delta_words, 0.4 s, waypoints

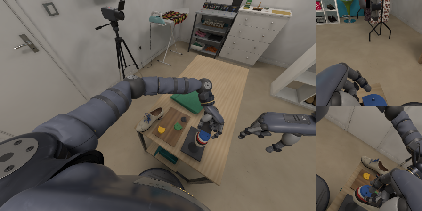R 317 347 114, -10 98 -15, -86 -1 50, 44, tips 15 6 125, 15 87 126, 6 44 74, -10 40 66, -22 39 60. L 232 477 198, -29 81 -51, -86 1 51, 36, tips 16 -9 124, 15 -76 125, 6 -45 63, -10 -43 56, -22 -42 51. Camera 728, 0 79 61, 100 0 0

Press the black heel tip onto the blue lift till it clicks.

R right 0 close 1t500500500i500500500m500500500r500500500l500500500 L right 10 up 50 away 19 open 16t500509500i500484500m500501510r500502506l501503508
